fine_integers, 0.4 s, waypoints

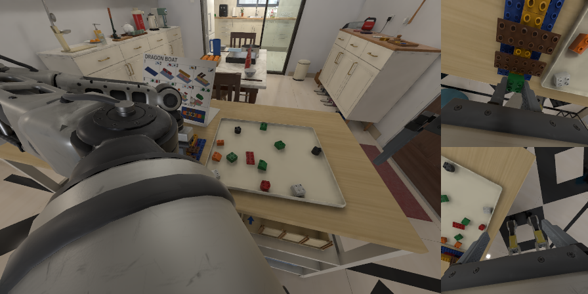R 402 26 263, 0 0 -100, 0 -100 0, 110. L 103 424 73, -13 -16 -98, 78 -62 0, 31. Base. Head 62 44. Camera 79 72 452, 34 63 -70, 88 -47 0
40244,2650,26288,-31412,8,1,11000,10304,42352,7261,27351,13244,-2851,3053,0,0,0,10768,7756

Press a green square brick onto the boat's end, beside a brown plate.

40247,2665,26312,-31409,4,-16,11000,10598,42571,6693,27350,13241,-2850,121,0,-2,3,10742,7754
